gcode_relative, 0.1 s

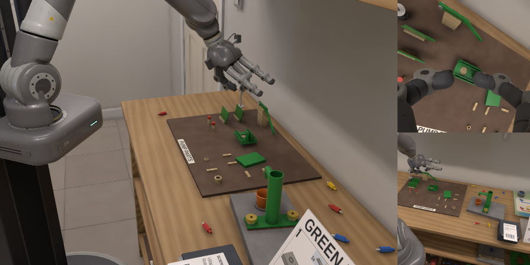R 489 457 173, 42 20 -89, 82 -50 28, 25, tips 0 -25 158, 30 125 157, 0 23 160, -30 124 158. Camera 818 -793 675, -31 83 -46, 94 35 0

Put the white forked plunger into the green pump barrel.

G91 G1 X-9.5 Y26.0 Z-1.5 A1.6 B1.2 C-2.5 S26.3
